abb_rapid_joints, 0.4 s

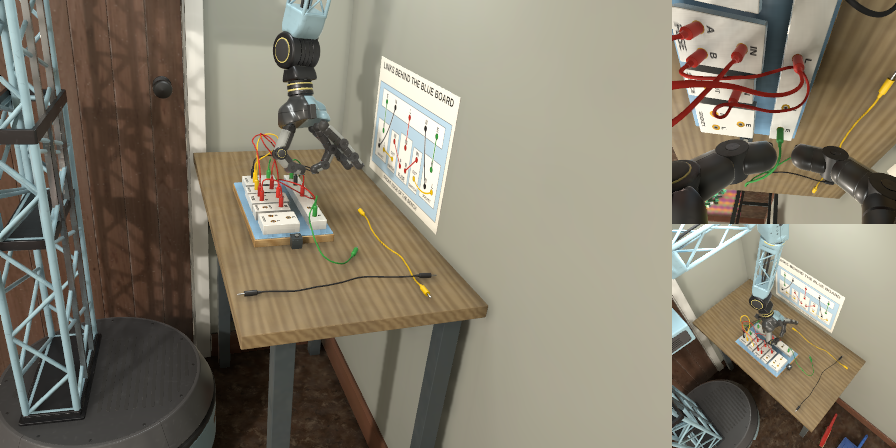R joints 11 71 6 120 -125 32 107, 526 -129 130, 9 -36 -93, 98 21 1, 12, tips 0 -19 158, 30 119 161, 0 17 160, -30 119 162. Torso joints 903. Camera 266 -1342 616, 24 86 -44, 97 -23 8
MoveAbsJ [10.7,70.8,6.1,120.0,-125.3,31.5,106.7], vmax, fine, tool0;
g_MoveTo 12.1;
Set_thumb [0.0,-18.8,157.7];
Set_index [30.3,119.3,161.3];
Set_middle [0.0,16.6,160.3];
Set_ring [-30.3,118.9,161.6];
Set_torso [902.7];

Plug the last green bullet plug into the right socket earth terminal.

MoveAbsJ [22.5,68.3,2.0,112.0,-125.6,1.6,100.7], vmax, fine, tool0;
g_MoveTo 13.9;
Set_thumb [0.0,-20.1,157.7];
Set_index [30.3,124.5,157.3];
Set_middle [0.0,17.8,160.3];
Set_ring [-30.3,124.4,156.9];
Set_torso [901.5];
